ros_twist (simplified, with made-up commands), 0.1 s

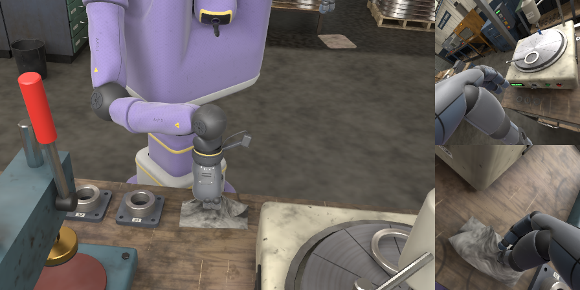R 484 -273 68, -34 35 -87, 61 -62 -49, 0, tips 17 33 106, 26 42 107, 7 42 107. L 476 -45 477, -1 0 -100, -100 0 1, 83, tips 17 11 104, 26 -92 107, 7 -92 107. Camera 1016 -769 718, -60 56 -57, 65 76 6

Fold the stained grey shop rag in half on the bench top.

right_twist: {linear: {x: 0.000, y: 0.000, z: 0.000}, angular: {x: 0.00, y: 0.00, z: 0.00}}
right_gripper: {position: 0.000}
right_thumb: {thumb_x: 0.000, thumb_y: 0.000, thumb_z: 0.000}
right_index: {index_x: 0.000, index_y: 0.000, index_z: 0.000}
right_middle: {middle_x: 0.000, middle_y: 0.000, middle_z: 0.000}
left_twist: {linear: {x: 0.000, y: 0.000, z: 0.000}, angular: {x: 0.00, y: 0.00, z: 0.00}}
left_gripper: {position: 0.083}
left_thumb: {thumb_x: 0.000, thumb_y: 0.000, thumb_z: 0.000}
left_index: {index_x: 0.000, index_y: 0.000, index_z: 0.000}
left_middle: {middle_x: 0.000, middle_y: 0.000, middle_z: 0.000}
